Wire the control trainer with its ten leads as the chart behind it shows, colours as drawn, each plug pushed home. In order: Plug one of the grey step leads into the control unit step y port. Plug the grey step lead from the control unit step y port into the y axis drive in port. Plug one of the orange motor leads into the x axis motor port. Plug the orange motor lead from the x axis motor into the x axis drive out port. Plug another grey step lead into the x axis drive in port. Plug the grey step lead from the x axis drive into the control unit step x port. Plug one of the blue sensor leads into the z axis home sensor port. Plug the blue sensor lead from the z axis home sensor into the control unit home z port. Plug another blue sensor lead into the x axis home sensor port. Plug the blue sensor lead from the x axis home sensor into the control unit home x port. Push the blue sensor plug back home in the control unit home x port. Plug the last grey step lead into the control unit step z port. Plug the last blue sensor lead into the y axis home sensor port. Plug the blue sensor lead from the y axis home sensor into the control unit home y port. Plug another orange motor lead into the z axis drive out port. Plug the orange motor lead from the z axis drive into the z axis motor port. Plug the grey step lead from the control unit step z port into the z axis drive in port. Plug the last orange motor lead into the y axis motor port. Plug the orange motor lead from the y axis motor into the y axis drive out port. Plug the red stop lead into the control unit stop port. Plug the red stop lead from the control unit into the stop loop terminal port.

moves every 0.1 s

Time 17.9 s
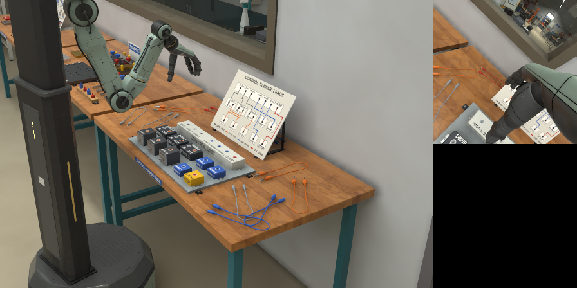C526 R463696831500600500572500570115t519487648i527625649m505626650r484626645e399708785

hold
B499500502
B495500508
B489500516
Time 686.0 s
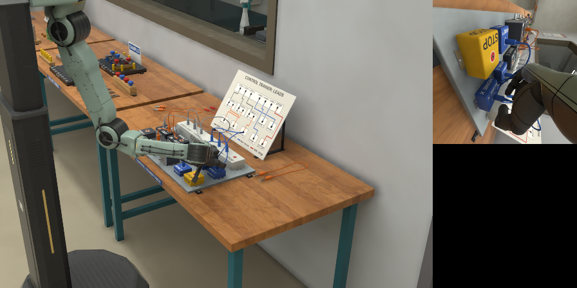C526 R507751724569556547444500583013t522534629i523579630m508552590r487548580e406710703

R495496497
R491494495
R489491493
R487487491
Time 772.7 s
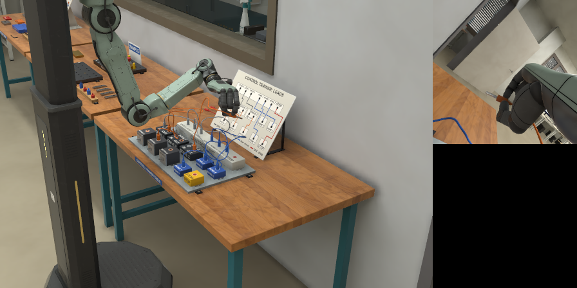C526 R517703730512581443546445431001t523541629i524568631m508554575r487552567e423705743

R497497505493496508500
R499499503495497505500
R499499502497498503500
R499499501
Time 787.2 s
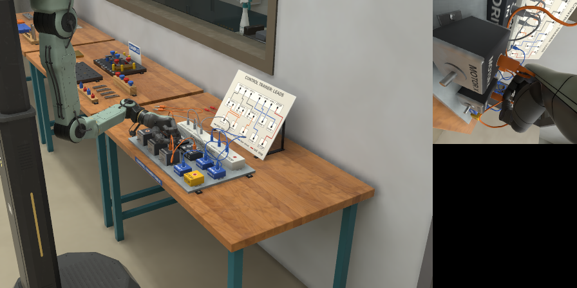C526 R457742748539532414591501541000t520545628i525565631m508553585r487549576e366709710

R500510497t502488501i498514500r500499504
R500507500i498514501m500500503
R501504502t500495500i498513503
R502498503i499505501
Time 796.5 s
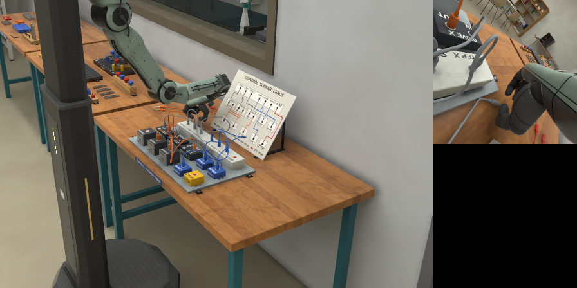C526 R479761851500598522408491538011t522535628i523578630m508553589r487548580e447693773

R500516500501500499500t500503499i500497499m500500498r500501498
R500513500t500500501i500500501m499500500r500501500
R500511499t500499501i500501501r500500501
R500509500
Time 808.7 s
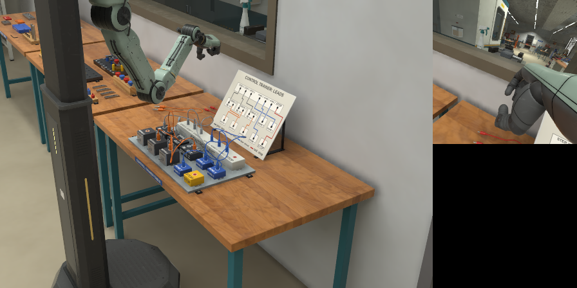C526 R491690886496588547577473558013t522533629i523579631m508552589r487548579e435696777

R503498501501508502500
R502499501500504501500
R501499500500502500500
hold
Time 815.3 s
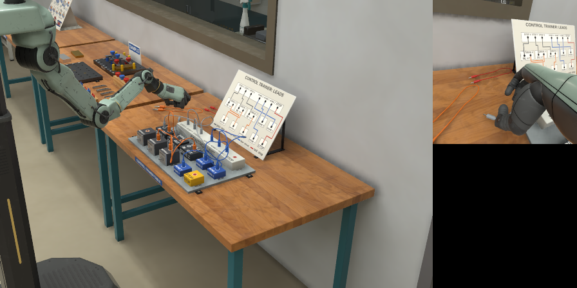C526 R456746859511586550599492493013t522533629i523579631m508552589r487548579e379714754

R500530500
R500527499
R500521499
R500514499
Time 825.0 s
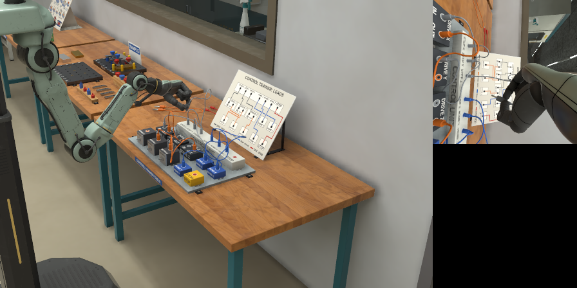C526 R475713776578560484528489595000t522543629i525566631m508554576r486551567e371731715

R501514487489492492500t502514493i503486491
R501519488491493494500t502515492i503485490
R501525492493494496500t502514493i503486491
R501529494495496497500t501510495i501489493m500500499r500501499
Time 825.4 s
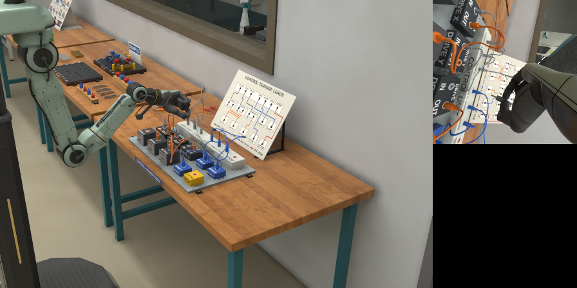C526 R476722771585551485518499598000t522543629i525566631m508554576r486551567e365733709

R500532497t501507496i501492495
R500533499
R500529499
R500523499t502508496m500500501r500500501
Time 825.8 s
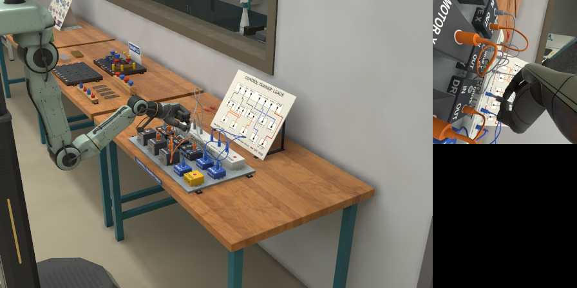C526 R476735770585551485517500598000t522542629i525566631m508554575r486552567e359735705

R499516500t501508497
R500509500
R500504500
R500502500
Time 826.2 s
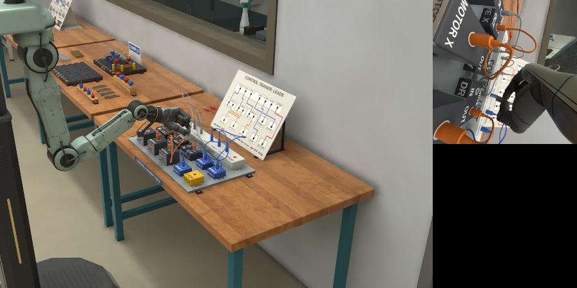C526 R476739770585550485517500598000t522542629i525566631m508554576r486552567e357735704

hold
hold
hold
R499503500499500498500
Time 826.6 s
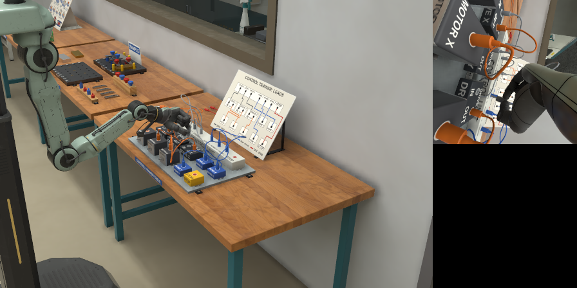C526 R476739770585550485517500598000t522542629i525566631m508554576r486552567e357735704

R499506501497500496500
R499510501496500493500
R500513501495500491500
R500514500495500492500t502509496
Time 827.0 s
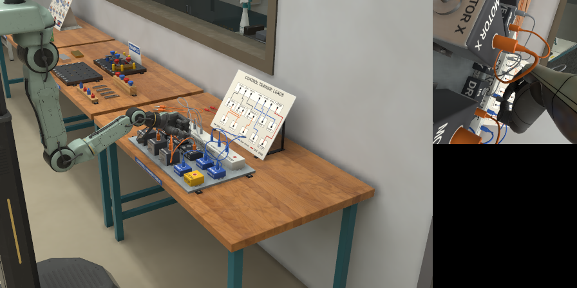C526 R476744771590540482518504598000t522542629i525566631m508554576r486552567e354735702

R499513500496499493500t501508496i501493496
R499509500497499495500
R499505501
R500502501
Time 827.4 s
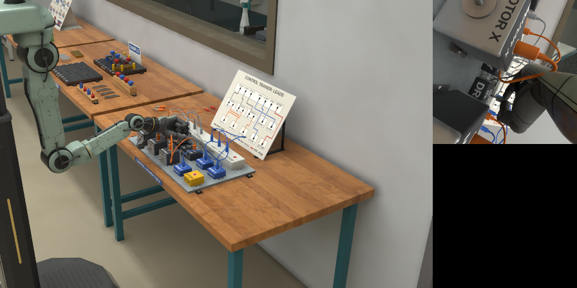C526 R476747771592534482517507598000t522542629i525566631m508554576r486552567e352735701

hold
hold
hold
hold
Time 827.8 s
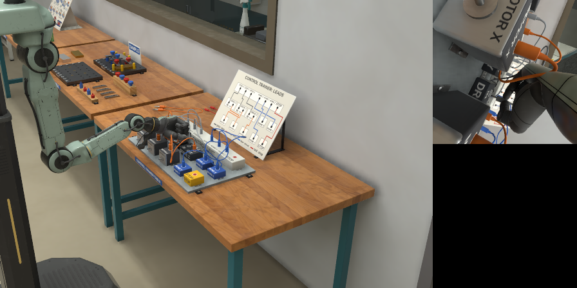C526 R476747771592534482517507598000t522542629i525566631m508554576r486552567e352735701

R500500500502501499500
R499500500504501498500
R499501499505500498500
R499500499504500498500
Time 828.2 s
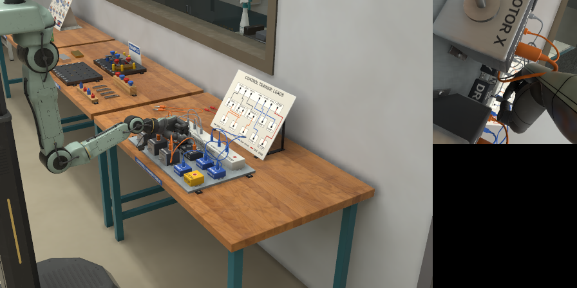C526 R476747771593534483517501598000t522542629i525566631m508554576r486552567e351735700

R500500500502500499500
R500500501501500499500
Rt502509496i502492495
Rt502510495i502490494
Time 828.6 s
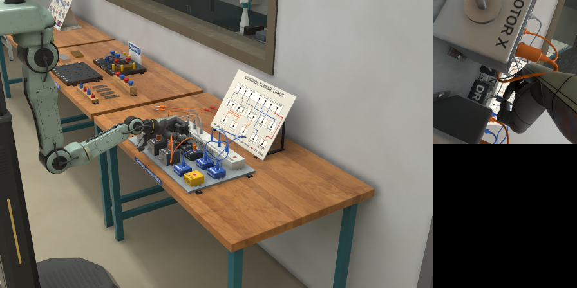C526 R476747771593534484517499598000t523542629i525566631m508554576r486552567e350735700

Rt502509496i502492495
Rt502510495i502490494
Rt502512494i502489493
Rt502513494i502488493
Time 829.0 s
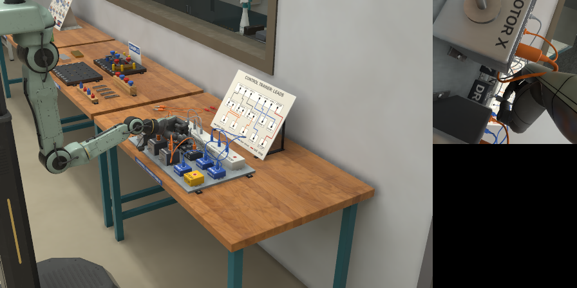C526 R476747771593534484517499598000t523543629i525566631m508554576r486552567e350735700

Rt502514493i503487492
R501501500500500500500t502512494i502488493
R501502500t501513494i502487493
R500503500t501510496i502490495m500500499r500500499
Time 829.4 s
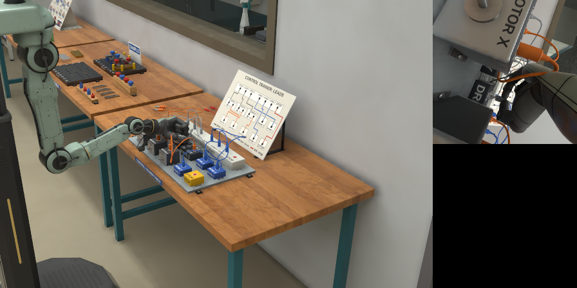C526 R476747771593534484517499599000t523543629i529566632m508554576r486552567e350735700

R500503500t500512494i499488493
R500503500
R500503500
R500503500t502514493i503486492m500500501
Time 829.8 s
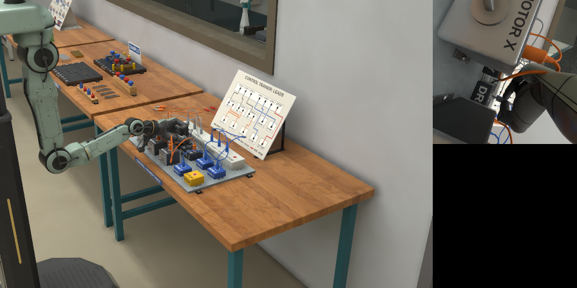C526 R476748771593534484517499599000t522543629i525566632m508554575r486552567e350735700

Rt502515492i503485491r500500501
Rt503517491i504484489
Ri504483489
hold
hold
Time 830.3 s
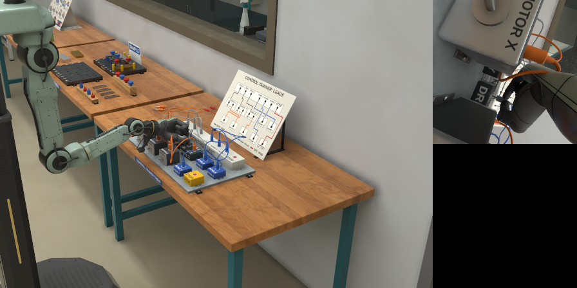C526 R476749771593535484517499599000t522543629i525566632m508554576r486552567e350735700

R500502500
R500503500
R500505499
R500507499
R500507500
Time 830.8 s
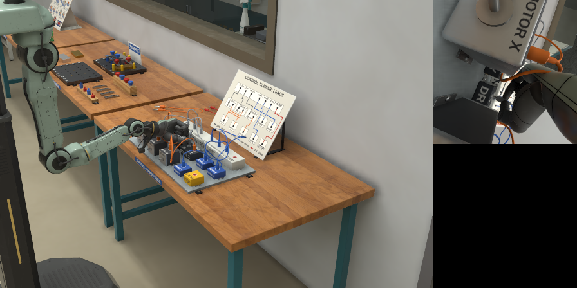C526 R476749771593534484517499599000t522543629i525566632m508554576r486552567e350735700

R500507500
hold
hold
hold
R500503500i504484490r500499500
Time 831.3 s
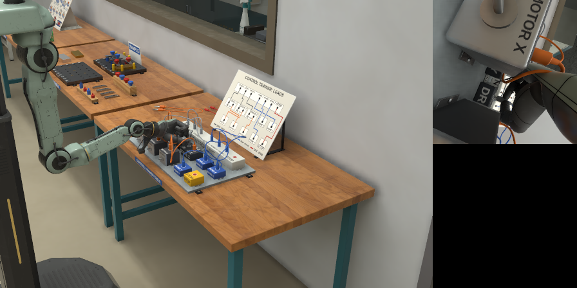C526 R476750771593534485517499599000t521543629i525566632m508554576r486552567e350735700

R500501499t502510495i502492494m500498505r500498504
Rt501500498i500503497m500499507r500497508
R501501500t500495500i499508499m500497509r500499507
R501500500i499508499m500500509r500499507
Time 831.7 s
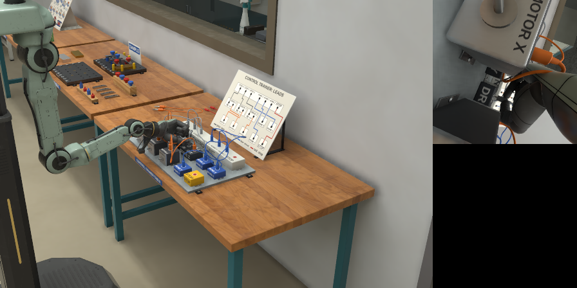C526 R476750771593535484517499599000t522542628i524569630m508552583r487549575e350735700

R501498500t500495501i499507501r500499505
R501496499t500498500m500500503
R501494499i500502500m500500501
R502494499i500501500
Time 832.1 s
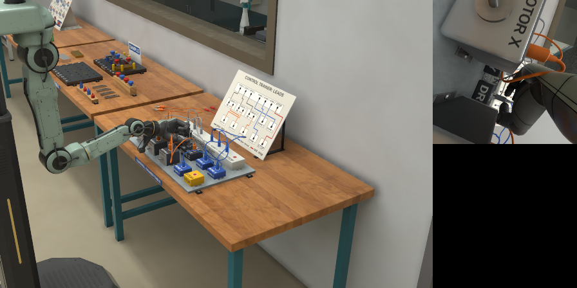C526 R476748771593534484517499599007t522538629i524576631m508552589r487548579e350735700

R502494500t501501500
Ri500499500
R500499500i500498500
hold
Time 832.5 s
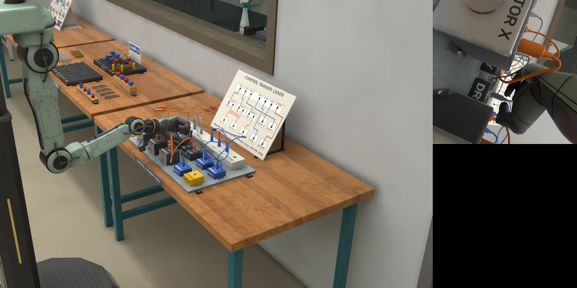C526 R477747771593534484517499598006t523539629i524575631m508552589r487548579e351735700

hold
Ri500498500
Rt500503500i501495500
hold
Rt500503500i501495500
Rt499503500i500495500
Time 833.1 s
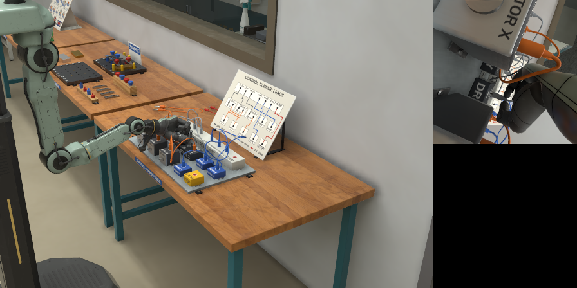C526 R477747771593534484517499598001t523541629i525570631m508552589r487548579e351735700

Ri500495500
Rt500503500i501495500
Rt500504500i500500499
Rt501506497i501494497m500500499r500500499
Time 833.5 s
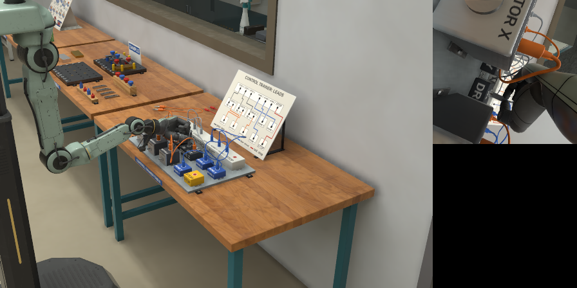C526 R477747771593534484517499598000t522543629i525566631m508552589r487548579e351735700

Rt502512493i502487492m500500496r500500496
Rt503517490i504482489
R500501500m500500496r500500496
R500503500t502516491i503484490m500500496r500500497
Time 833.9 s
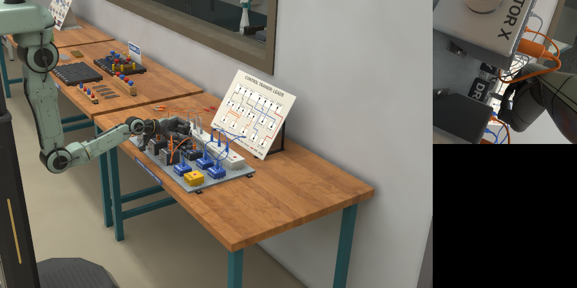C526 R477747771593534484517499598000t522546628i525564630m508552585r487549575e351735700

R499505499m500500496r500500497
R499507499m500500496r500501497
R499510499
R499511498m500500496r500501497
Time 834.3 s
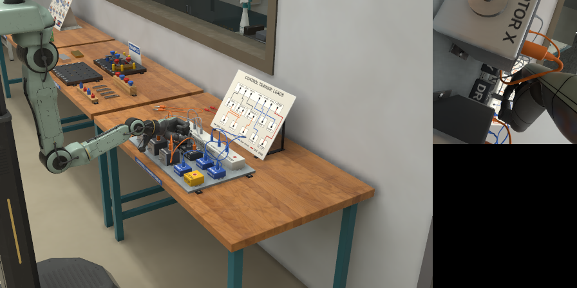C526 R477748771593533484517498598000t521546628i526565630m508552580r487549571e351735700

R499513497
R499515497m500501497r500501497
R500513497
R499513497
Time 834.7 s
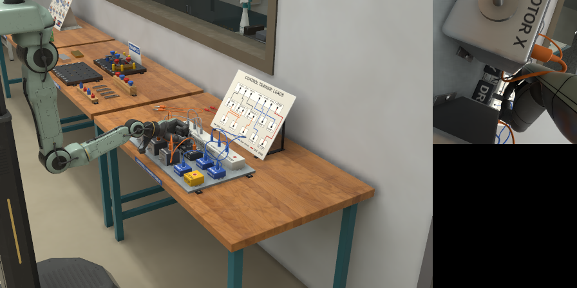C526 R477749771593533485517497598000t521546628i526565630m508553576r487551568e350735700

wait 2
Rt503513493i502486492m500500501r500501500
R499511498t502503498i500497496m500499505r500499505
R500510498t502492501i499510500m500501509r500500508
R500508498t501487502i498513500m499501509r500500508
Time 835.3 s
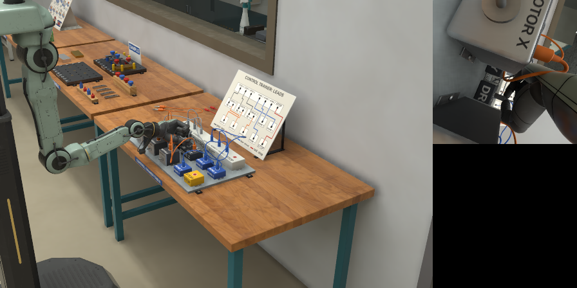C526 R476750770593534484517498598000t521544627i525568629m508553581r487550572e350735700

R500504499t501486503i498513501m499500507r500499506
R501495501t500493501m500499505r500498505
R499493501t500499499i499502500m500500502
R498493501i500499500m500500501
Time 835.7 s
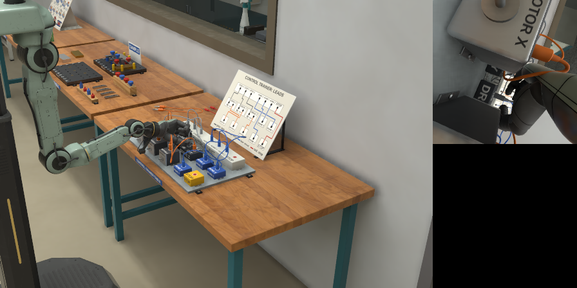C526 R476749770593534484517499598015t522533629i523581630m508553589r487548580e350735700

R496492502
R494489502
R492484501
R490479501
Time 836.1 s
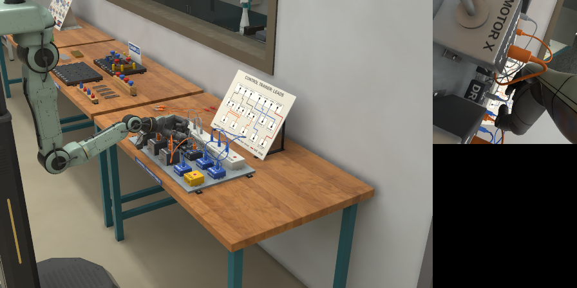C526 R473743771593534484517499599014t522533628i523580630m508553589r487548580e349735699

R490472502
R490467503
R491464503501500501500
R491464505501500503500
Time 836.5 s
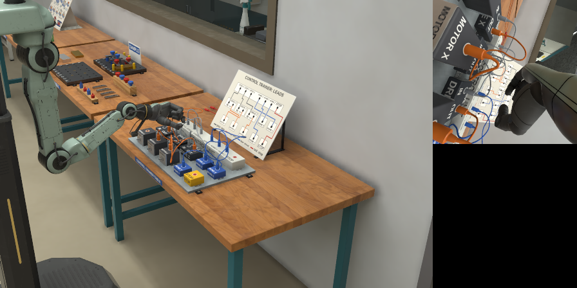C526 R469731772593534485517499599014t522533628i523580630m508553589r487548580e350735699

R490469510501500505500
R489476514501500508500
R487484520502500512500
R484490524503499515500
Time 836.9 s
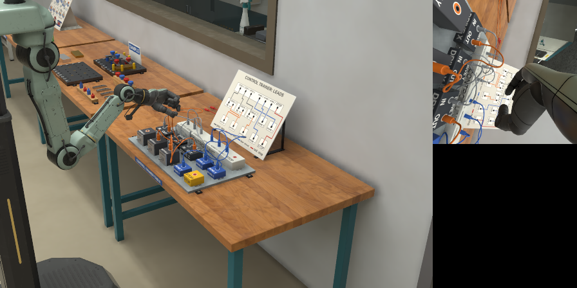C526 R463720780587548486517499599014t522533628i523580630m508553589r487548580e357735706

R483494527503499517500
R483497528503499518500
R482498529504498519500
R482499529504498519500
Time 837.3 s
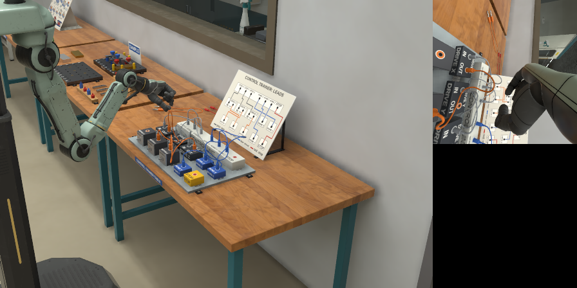C526 R454719792571570491515498599014t522533628i523580630m508553589r487548580e366732717

R482499528503499519500
R482499527503499518500
R483499527504498518500
R485499525504498517500
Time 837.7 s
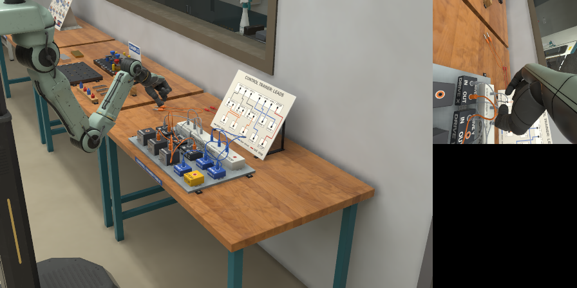C526 R445720804550587495513498599014t522533628i523580630m508553589r487548580e374728728

R488499520503499515500
R490500516503499512500
R493500510502499509500
R496499506501500505500
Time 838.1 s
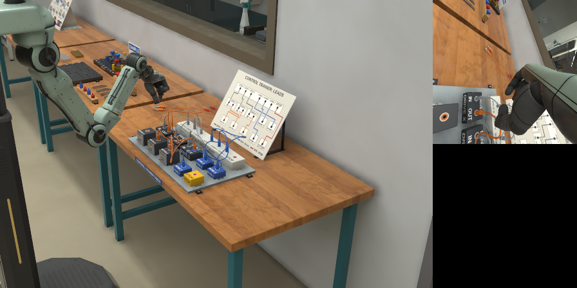C526 R440720810535594498513497599014t522533628i523580630m508553589r487548580e379724733

R499500502501500502500
hold
R500500500
hold
hold
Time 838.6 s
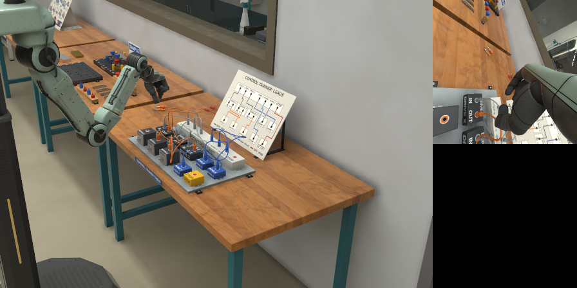C526 R440720811534594499513496599014t522533628i523580630m508553589r487548580e380724733

B506500500
B518500500
B530500500
B540500500
